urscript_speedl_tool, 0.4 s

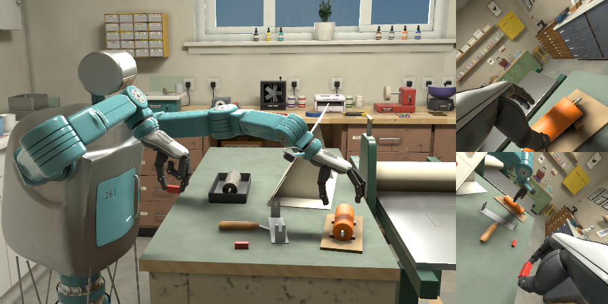R -134 348 1144, 0 100 0, 94 0 -34, 18, tips 16 23 124, 15 66 126, 7 45 62. L 290 416 1230, 17 98 -4, -95 17 26, 66, tips 15 -6 124, 21 -87 125, 4 -87 126. Base. Camera 511, 0 23 97, 100 1 0

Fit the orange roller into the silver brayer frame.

speedl(in_tool([0.000, 0.000, 0.000, 0.00, 0.00, 0.00]), a=5) # right
rq_move(247) # right
set_thumb([0.000, 0.000, 0.000]) # right
set_index([0.000, 0.000, 0.000]) # right
set_middle([0.000, 0.000, 0.000]) # right
speedl(in_tool([0.004, 0.003, 0.079, 0.00, 0.00, 0.02]), a=5) # left
rq_move(113) # left
set_thumb([0.002, -0.029, 0.000]) # left
set_index([0.000, 0.019, 0.000]) # left
set_middle([0.000, 0.009, -0.003]) # left
set_base([0.000, 0.000, 0.000])
